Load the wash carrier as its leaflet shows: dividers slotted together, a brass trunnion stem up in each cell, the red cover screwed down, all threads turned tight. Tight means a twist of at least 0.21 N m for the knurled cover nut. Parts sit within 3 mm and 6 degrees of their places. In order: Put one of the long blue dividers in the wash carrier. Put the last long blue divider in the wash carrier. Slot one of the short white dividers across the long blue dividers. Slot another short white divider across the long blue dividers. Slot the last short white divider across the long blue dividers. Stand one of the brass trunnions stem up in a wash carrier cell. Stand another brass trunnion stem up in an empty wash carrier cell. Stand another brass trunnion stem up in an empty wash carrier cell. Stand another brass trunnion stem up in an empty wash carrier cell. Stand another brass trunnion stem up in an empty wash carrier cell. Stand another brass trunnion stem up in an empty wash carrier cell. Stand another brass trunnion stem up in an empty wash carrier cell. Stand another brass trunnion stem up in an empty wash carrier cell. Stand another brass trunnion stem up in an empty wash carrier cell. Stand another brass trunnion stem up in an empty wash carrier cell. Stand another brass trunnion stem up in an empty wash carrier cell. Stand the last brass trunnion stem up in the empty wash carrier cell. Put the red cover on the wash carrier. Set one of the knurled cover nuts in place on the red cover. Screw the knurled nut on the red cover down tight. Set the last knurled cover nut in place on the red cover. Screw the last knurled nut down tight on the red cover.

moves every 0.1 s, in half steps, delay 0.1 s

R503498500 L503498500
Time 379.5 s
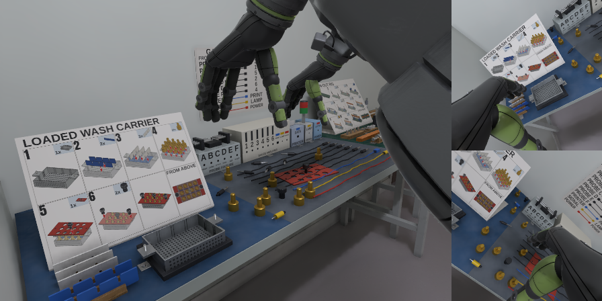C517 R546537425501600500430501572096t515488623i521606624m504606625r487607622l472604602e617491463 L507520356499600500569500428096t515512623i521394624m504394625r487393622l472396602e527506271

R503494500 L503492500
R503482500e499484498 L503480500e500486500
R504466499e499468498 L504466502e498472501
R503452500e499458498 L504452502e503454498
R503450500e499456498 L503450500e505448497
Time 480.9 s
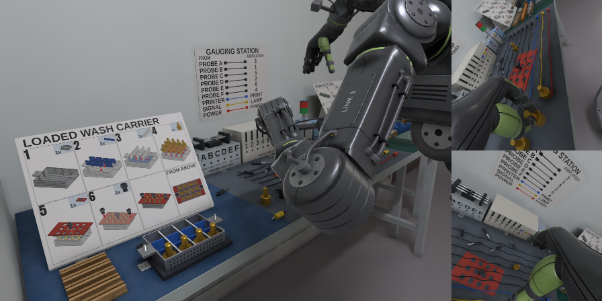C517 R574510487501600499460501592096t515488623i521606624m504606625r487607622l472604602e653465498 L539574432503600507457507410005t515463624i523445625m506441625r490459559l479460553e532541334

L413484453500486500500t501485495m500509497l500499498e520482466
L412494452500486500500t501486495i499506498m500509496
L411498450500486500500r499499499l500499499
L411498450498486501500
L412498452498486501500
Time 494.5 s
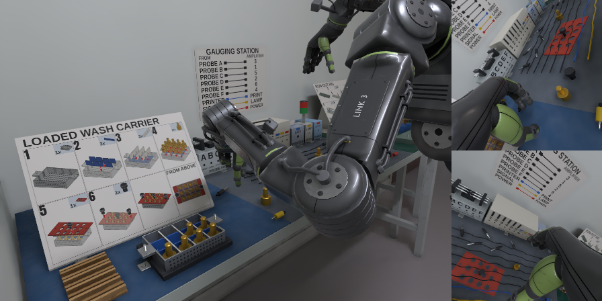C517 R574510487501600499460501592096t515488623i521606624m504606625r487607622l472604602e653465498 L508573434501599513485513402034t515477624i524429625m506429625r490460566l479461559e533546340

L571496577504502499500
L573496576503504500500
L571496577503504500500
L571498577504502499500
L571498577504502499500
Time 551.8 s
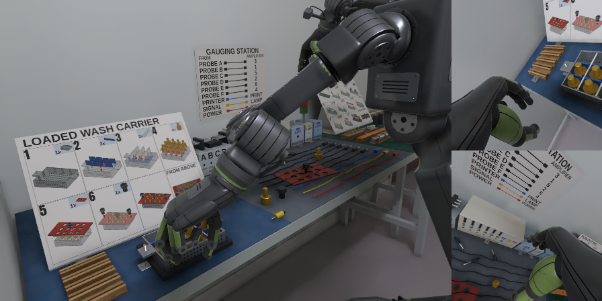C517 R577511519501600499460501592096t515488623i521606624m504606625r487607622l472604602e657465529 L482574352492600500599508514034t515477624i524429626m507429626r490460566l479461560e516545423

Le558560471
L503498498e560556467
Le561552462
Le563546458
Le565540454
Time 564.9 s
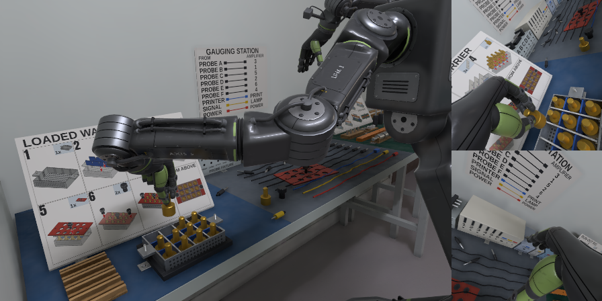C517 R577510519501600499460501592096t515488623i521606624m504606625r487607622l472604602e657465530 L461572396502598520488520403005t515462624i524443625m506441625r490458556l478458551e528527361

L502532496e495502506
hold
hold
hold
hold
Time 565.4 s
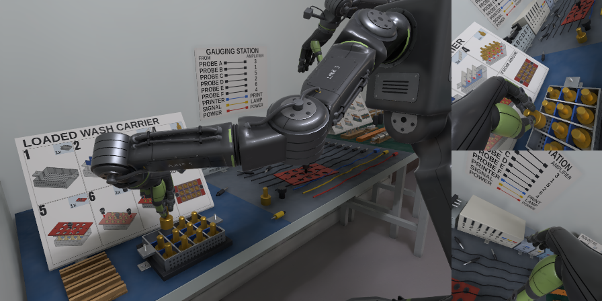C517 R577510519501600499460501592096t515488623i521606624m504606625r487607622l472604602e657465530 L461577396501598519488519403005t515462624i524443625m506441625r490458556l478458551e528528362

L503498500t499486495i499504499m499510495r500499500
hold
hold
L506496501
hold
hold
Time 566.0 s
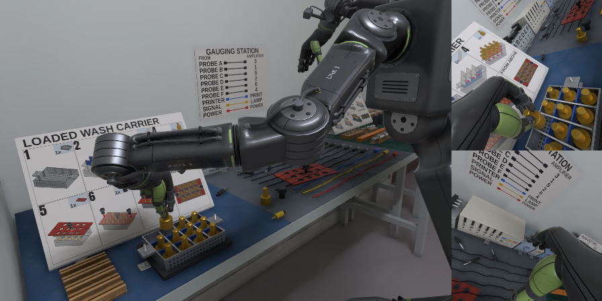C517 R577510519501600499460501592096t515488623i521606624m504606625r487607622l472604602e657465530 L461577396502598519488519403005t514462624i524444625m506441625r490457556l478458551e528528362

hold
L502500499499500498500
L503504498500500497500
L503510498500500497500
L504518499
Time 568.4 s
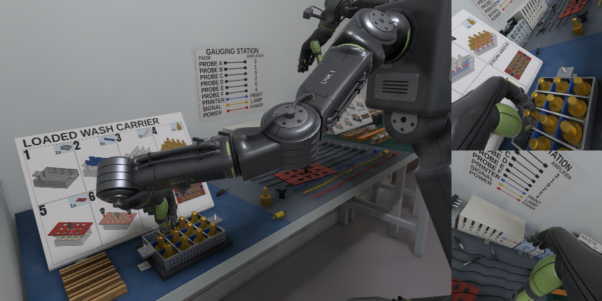C517 R577510519501600499460501592096t515488623i521606624m504606625r487607622l472604602e657465530 L461587396503598519489519402006t514463624i524444625m506441625r490457556l478458551e526531365

L503492500t500504500i500495500m500496500
L504476502500502500500t500511500i501488500m500489500r500501502l500501501
L509462506t501513500i500486500m500487500r500503503l501503503
L531462520498504501500i500490500m500492500r500502506l500501504
L557470536497508502500r500501504l500501503
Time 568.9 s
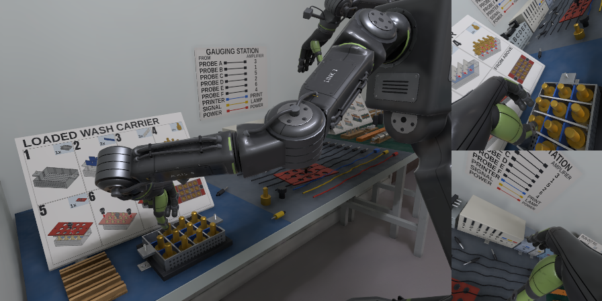C517 R577510519501600499460501592096t515488623i521606624m504606625r487607622l472604602e657465530 L464581398503598518487519403033t515476624i524430625m506428625r490460559l478460553e530530362

L572480547497510502500r500500503l501501506e550512467
L580490554496510501500r500500502e551512471
L585498558497508500500r500500502e548514478
L585498558498508501500r500500502
L584498556497510502500r500500502
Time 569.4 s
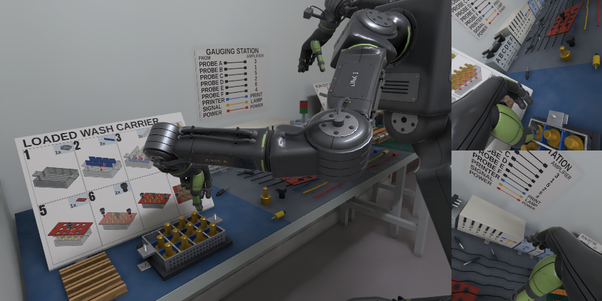C517 R577510519501600499460501592096t515488623i521606624m504606625r487607622l472604602e657465529 L485579413503599514479514403035t515478624i524429625m506428625r490460564l479461559e544534355

L584498556496510501500r500500502
L582498557497510500500r500500502
L582498557498510501500
L585498558498510501500e527526508
L584498556497510502500e524530513
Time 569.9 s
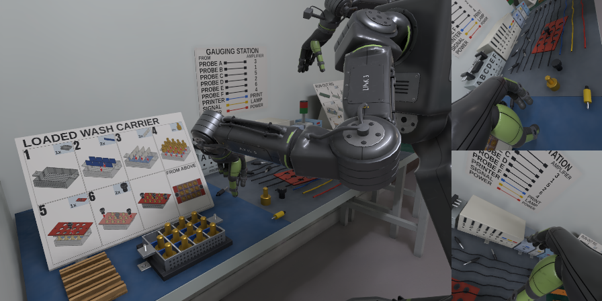C517 R577510519501600499460501592096t515488623i521606624m504606625r487607622l472604602e657465529 L507579429503599510469510405035t515478624i524429625m506428625r490460566l479461559e552538354

L577496553497510502500e514520510
L569498546498508501500
L553506534500506500500
L535510522500504500500
L518506512
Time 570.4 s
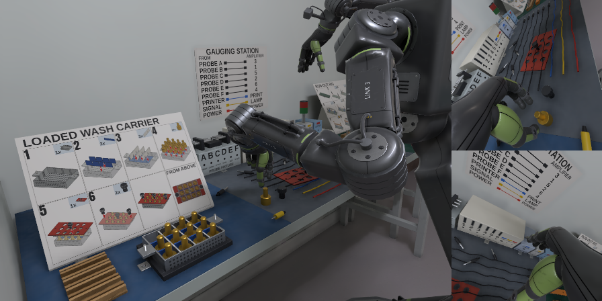C517 R577510519501600499460501592096t515488623i521606624m504606625r487607622l472604602e657465529 L523580440502600507463507407035t515478624i524429625m506428625r490460566l479461559e555542356

hold
L502498499500500500500
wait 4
L502500499
hold
hold
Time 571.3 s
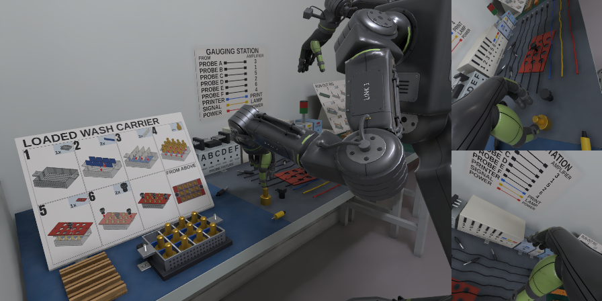C517 R577510519501600499460501592096t515488623i521606624m504606625r487607622l472604602e657465529 L524581440502600507463507408035t515478624i524429625m506428625r490460566l479461559e555542356

hold
L499514498t500496500i500503500m501505500
L497532495
L499534496t500496500i500503500
L502528499t500497500i500503500m500503500
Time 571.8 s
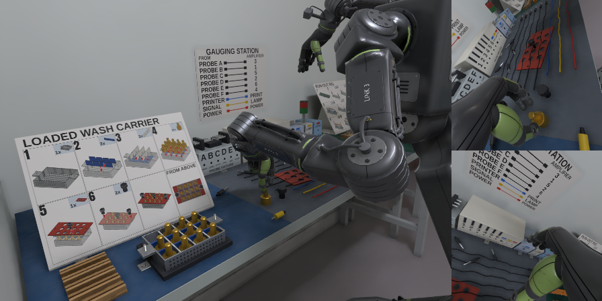C517 R577510519501600499460501592096t515488623i521606624m504606625r487607622l472604602e657465529 L523586439502600507463507407028t515475624i524431625m507432625r490460566l479461559e556543356

L503516500t500497499i499500500
Lt501487497i499505499m499507498r500500498l500499498
Lt500497499i499500500m500502499r500500499l500499500
Lt501490498i500505499m500505498r500500498l500499499
Lt499505502i501498501m500499501r500500501l500500501
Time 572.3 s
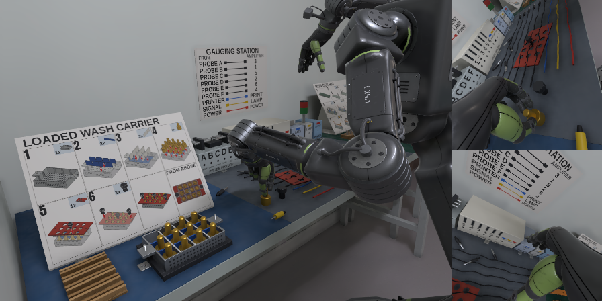C517 R577510519501600499460501592096t515488623i521606624m504606625r487607622l472604602e657465529 L523589439502600507463507408016t516466622i523435624m506437624r490460565l479460559e557544357

Lt499502502i501501501m500502501
Lt499502502i500501501m500497501
Lt500498501i500504501r500500501
Lt500496500i500505500
Lt500495500i500506500
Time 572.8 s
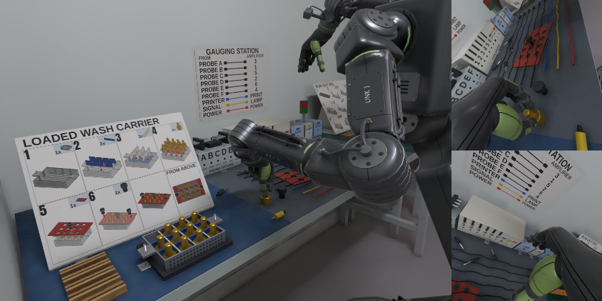C517 R577510519501600499460501592096t515488623i521606624m504606625r487607622l472604602e657465529 L523589439502600507463507408015t515466625i524438626m506435625r490460566l479461559e557544357

Lt500498499i500502499
Lt501493498i499504499m500504499r500500499l500500499
Lt501487496i499506498m500508498r500500497l500500497
Lt501489496m500506498l501500497
L502494499t500493498i499504499r500500497
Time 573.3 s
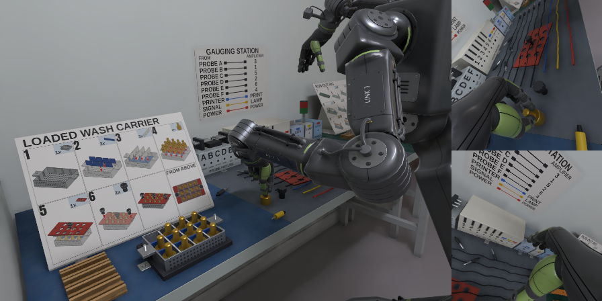C517 R577510519501600499460501592096t515488623i521606624m504606625r487607622l472604602e657465529 L523589439502600507463507408006t516461623i524442625m507438624r490460564l479461557e557544357

L502476499t500492497i499504498r500500497l501499498
L500454500l501499498
L498434497500498500500t501491497m499504499r500500497l500500498
L491422491499496498500i499505499m499505499r500500497l500500498
L469424477500494500500t501489496m500506498l500500498
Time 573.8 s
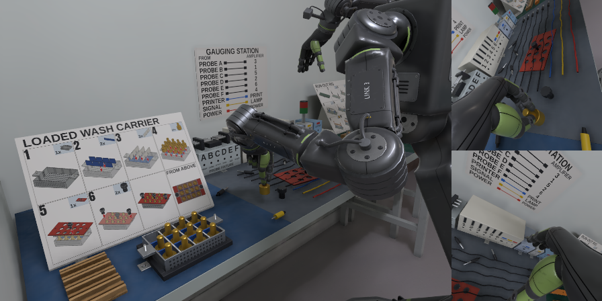C517 R577510519501600499460501592096t515488623i521606624m504606625r487607622l472604602e657465529 L522576438502600507464507407005t515461623i523443624m506438625r490460560l479460554e554540355

L445438460500492500500t502488495i499506498m500507497r500499497l500499498
L430460449500492500500t501487495m500508497l500499498
L422480445500492500500i499506498
L418490443500492500500r500499499l500499499
L420496442500492500500
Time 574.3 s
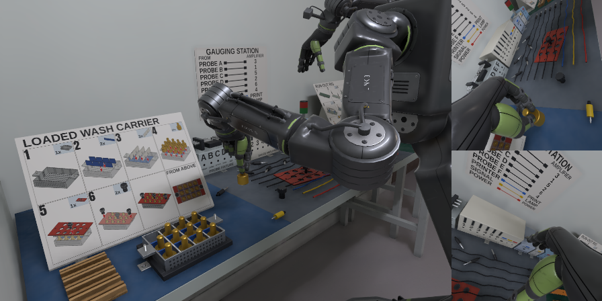C517 R577510519501600499460501592096t515488623i521606624m504606625r487607622l472604602e657465529 L502566425502600508471508405004t516460623i523444625m506438625r490459557l478459551e548535353

L421498443498492501500
L421496443498492501500m500509496r499499499
L420496442498492501500
L420498442498492501500
L420498442498492501500
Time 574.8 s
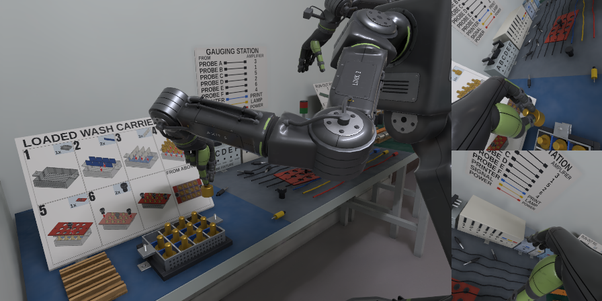C517 R577510519501600499460501592096t515488623i521606624m504606625r487607622l472604602e657465529 L480566409502600508479508403004t515460623i523445625m506438625r490458556l478458551e539531356

L420498442498492501500
L419498444498492501500
L422502445498492501500
L431518451498492501500
L445536460497494502500
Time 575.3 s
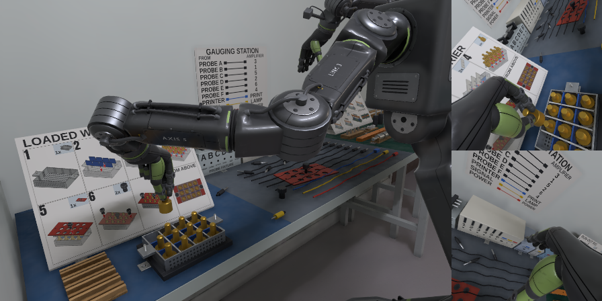C517 R577510519501600499460501592096t515488623i521606624m504606625r487607622l472604602e657465530 L460567395501600508486509401004t515460623i523445625m506438625r490458556l478458551e528526361

L471542476497496502500
L493540490e488500514
L503524498
L504506499
hold
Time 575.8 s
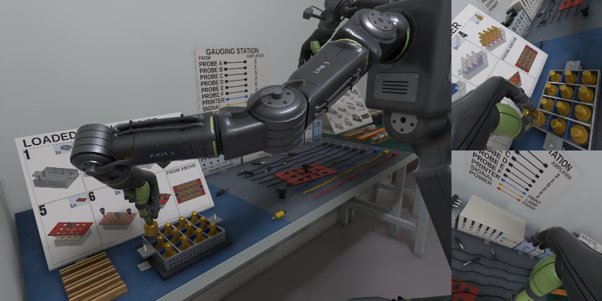C517 R577510519501600499460501592096t515488623i521606624m504606625r487607622l472604602e657465530 L454577390501600507488507401004t515460623i523445625m506438625r490458556l478458551e521524366

hold
hold
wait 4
L506498498505500504500
L508504497506500505500
L508512497505500504500
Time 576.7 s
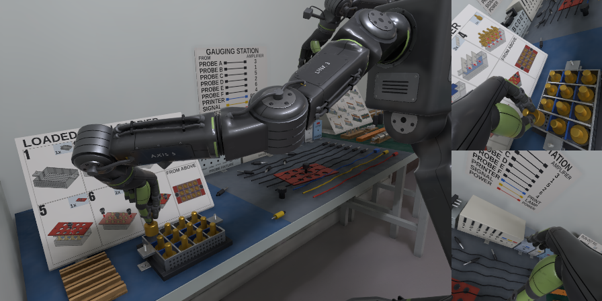C517 R577510519501600499460501592096t515488623i521606624m504606625r487607622l472604602e657465530 L454578390499600509488509401004t515460623i523445625m506438625r490458556l478458551e522525366

L504518499
L503524500
L503526500
L504526499
L504522499t500488496i499504499m500510495r500499500
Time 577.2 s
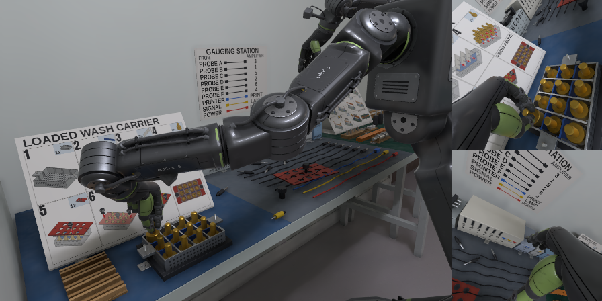C517 R577510519501600499460501592096t515488623i521606624m504606625r487607622l472604602e657465530 L454585390498599511488510401004t515460623i523445625m506438625r490458556l478458551e522528368

L504510499
hold
hold
L503498500t500493498i500502499m499505498
L503498500500498500500t500499500i500499500m499500500
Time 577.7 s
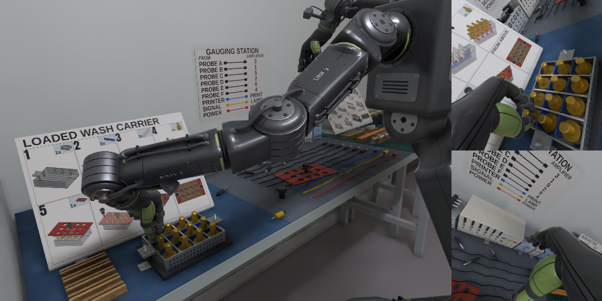C517 R577510519501600499460501592096t515488623i521606624m504606625r487607622l472604602e657465530 L454587390498599510488510401004t515461624i523445625m507439624r490457556l478458551e521528369

Lt500502500i500497500m500498500
L504494499500500500500t500504500i500496500m501496500
L506476501500502500500t500513500i501488500m501490500r500501502l500501501
L509458506t500519500i500480500m500483500r500500504l500500503
L530458525500504500500i500485500m500489500r500501504l500501503
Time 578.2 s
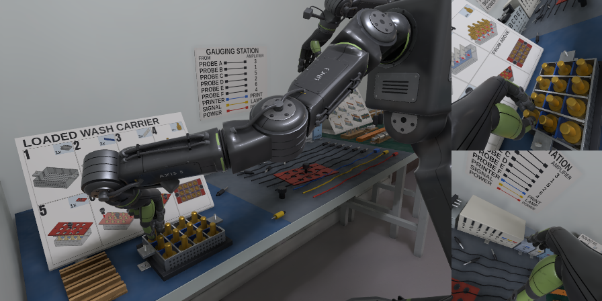C517 R577510519501600499460501592096t515488623i521606624m504606625r487607622l472604602e657465530 L455584390498599510488510401020t515469624i524437625m507431625r490458557l478459552e523528367

L558468547500508500500t500509500m500497500r500503504l501502506e545514463
L574482560500510500500r500502505
L579492567500510500500r500501505l500500503
L581496570502510499500l500500502
L581498570500510497500r500500502
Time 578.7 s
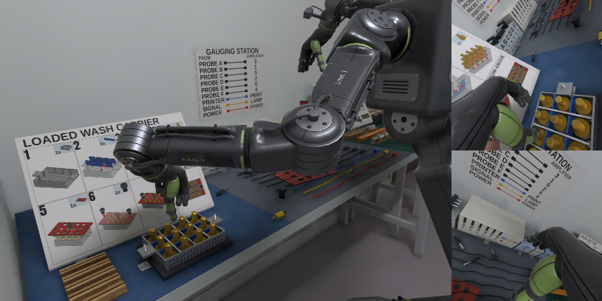C517 R577510519501600499460501592096t515488623i521606624m504606625r487607622l472604602e657465530 L471579405498600509480509402042t515481624i524425625m507424625r490460564l478460558e537534359

L580498571500512497500
L580498571502512499500e527514493
L581498570502510499500l501500501
L582498567500510500500
L581498570500510500500
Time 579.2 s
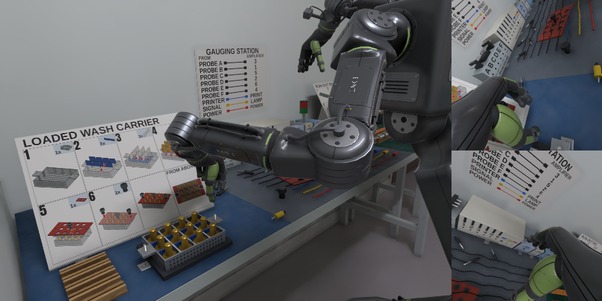C517 R577510519501600499460501592096t515488623i521606624m504606625r487607622l472604602e657465529 L493579425500600509470509405042t515481624i524425625m507425625r490460566l479461559e545538357

L580498571502510499500
L578498570502510499500
L580498568502510499500
L581496570500510500500
L581496570500510500500
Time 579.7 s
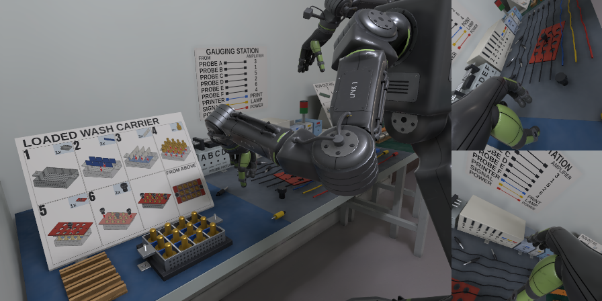C517 R577510519501600499460501592096t515488623i521606624m504606625r487607622l472604602e657465529 L514579444501600508461508408042t515481624i524425625m507425625r490460566l479461560e545542360

L580496568502510499500
L580498568502512499500
L582498567500512500500
L581496570500510500500
L581496570500510500500
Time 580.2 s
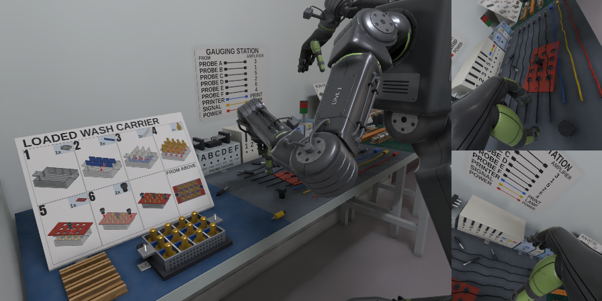C517 R577510519501600499460501592096t515488623i521606624m504606625r487607622l472604602e657465529 L536579464502600507452507413042t515481624i524425625m507425625r490460566l479461560e537547371

L580496568502510499500
L580498568502510499500e493542581
L582498567500510500500e505548590
L577498563500510500500e512544590
L569502559500508500500
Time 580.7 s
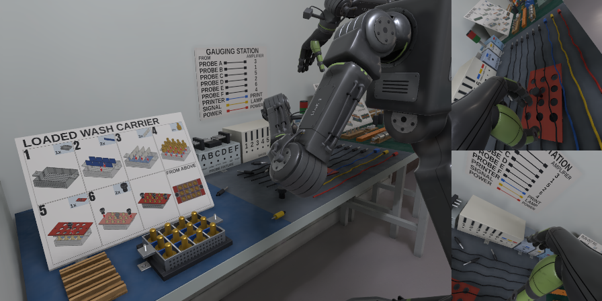C517 R577511519501600499460501592096t515488623i521606624m504606625r487607622l472604602e657465529 L558579483503600506444506418042t515481624i524425625m507425625r490460566l479461560e535558393

L553510544502506499500
L533516526502504499500
L517512510
hold
hold
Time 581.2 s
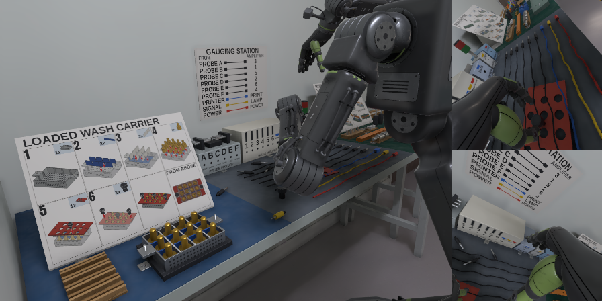C517 R577511519501600499460501592096t515488623i521606624m504606625r487607622l472604602e657465529 L567582492503600506440507420042t515481624i524425625m507425625r490460566l479461560e538562402

hold
hold
hold
L502500499
hold
hold
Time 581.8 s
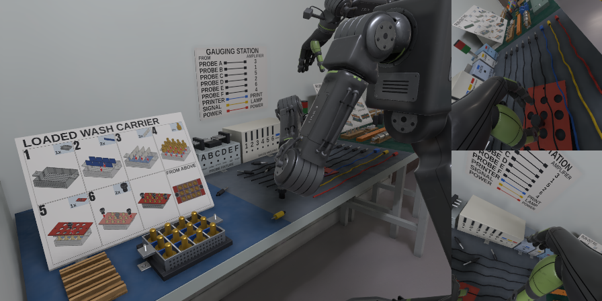C517 R577510519501600499460501592096t515488623i521606624m504606625r487607622l472604602e657465529 L567583492503600506440507420042t515481624i524425625m507425625r490460566l479461560e538562402

L502498499
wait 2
L498516501500502500500t500496500i500504500m499505500
L495532503
L497536502
L502530499500500500500t500501500i500499500m501500500
L503518498t500492499i500503500m500503499r500500499l500500499
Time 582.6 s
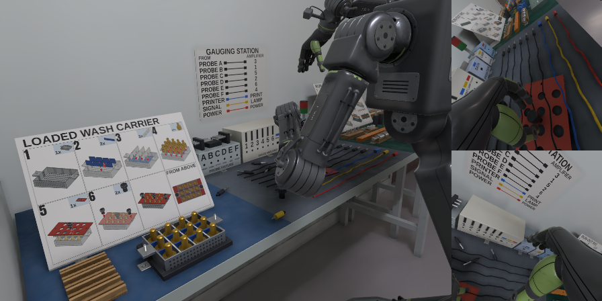C517 R577511519501600499460501592096t515488623i521606624m504606625r487607622l472604602e657465529 L566589492504600506440507420034t515478624i524428625m506429625r490460566l479461560e539562400

Lt500498500i500502500m500501500r500499500l500501500
Lt501491499i499504500m500505499r500500499l500500499
Lt500502501i500498501m500499501r500500501l500500501
Lt500494499i500502500m500503499r500500499l500500499
Lt499499501i500504501m500503501r500500501l500500501
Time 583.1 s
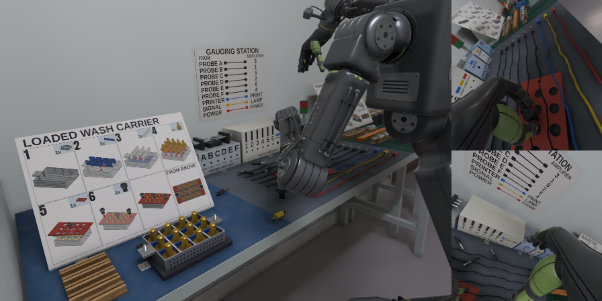C517 R577510519501600499460501592096t515488623i521606624m504606625r487607622l472604602e657465529 L566591492504600506440507420027t515473624i523430625m506432625r490460566l479461559e540562399

Lt500497500i500505500
Lt500503501i500505500m500503501
Lt500503500i500506500m500505500
Lm500505500
Li500505500m500501500
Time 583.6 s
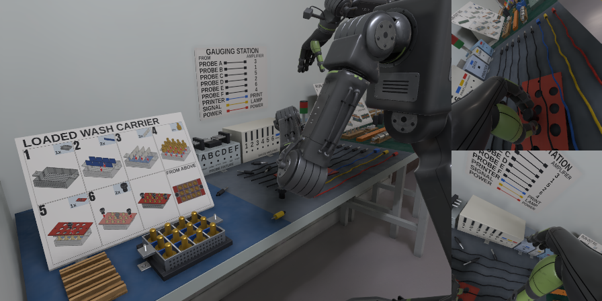C517 R577510519501600499460501592096t515488623i521606624m504606625r487607622l472604602e657465529 L566591492504600506440507420022t515473624i524436626m506436626r490460566l478461560e540562399

Lt500494499i500503499m500503499r500500499l500500499
Lt501485497i499506498m500506497r500500497l501500497
Lt501486497
L502494499t501485496i499507497m499507497r500500497
L502478499t501483495i499509497m499508496r500500497l501500497
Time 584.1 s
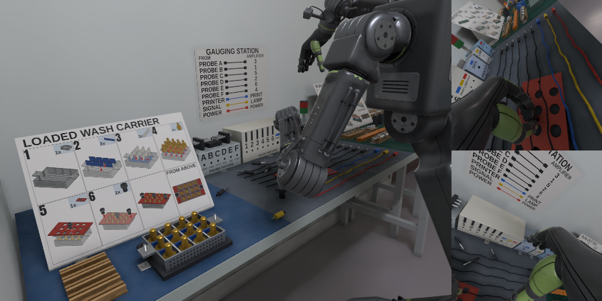C517 R577510519501600499460501592096t515488623i521606624m504606625r487607622l472604602e657465529 L566591492504600506440507420017t515471624i524440625m506438625r490460563l479461557e539562399

L500456497t502482494m499509496e493500515
L491436491500498500500t502481494i498510497m500510496r500500497e485494513
L480428482t502480494m500511496r500500497l500500498
L460436464500496500500t502477492i497512496m500512495l500500498
L443452447t503474490i498513495m499513494r500499497l500500498
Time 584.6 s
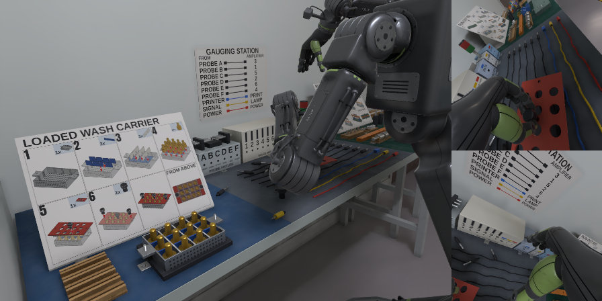C517 R577510519501600499460501592096t515488623i521606624m504606625r487607622l472604602e657465529 L561576488504600506442507419016t515470624i524441625m506439625r490460559l479461554e533558399

L432472438500496500500t503473490i498514495m499514494l500499498e475460430
L428488436498496501500e489460422
L429496435498496501500r499499499e500462424
L427498434500496500500e508464428
L426500437500496500500i497512495r500499499l500499499e515470438
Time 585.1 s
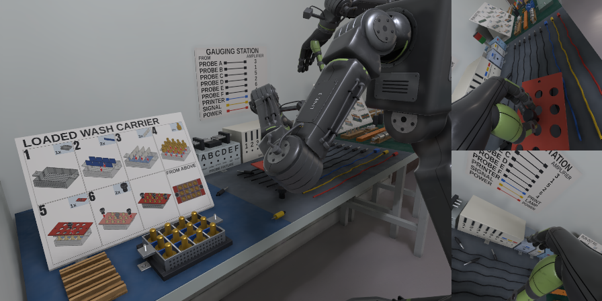C517 R577511519501600499460501592096t515488623i521606624m504606625r487607622l472604602e657465529 L541572470504600507445508417015t515470624i525442625m506440625r490459557l479460552e532548378

L425498435498496501500e519476447
L427498434498496501500
L427500434498496501500r499498499l500499500
L427500434498496501500
L427500434
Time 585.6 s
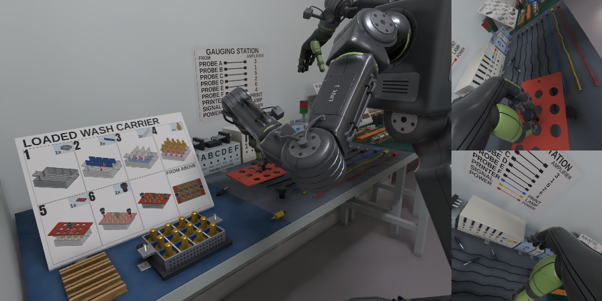C517 R577511519501600499460501592096t515488623i521606624m504606625r487607622l472604602e657465529 L520572452503600507448508415015t515470624i524442625m506440625r490457556l478458551e537542366

L427500434498496501500
L425500435
L427500434499496498500
L427498434500496500500
L427498434498496501500
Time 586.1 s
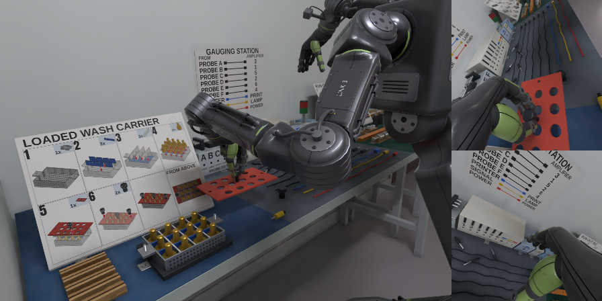C517 R577511519501600499460501592096t515488623i521606624m504606625r487607622l472604602e657465529 L499572434503600508451508413015t515470624i524442625m506440625r489457556l478458551e537539362

L427498434498496501500
L427498434498496501500
L428498436498496501500
L428498436498496501500
L428498436498496501500
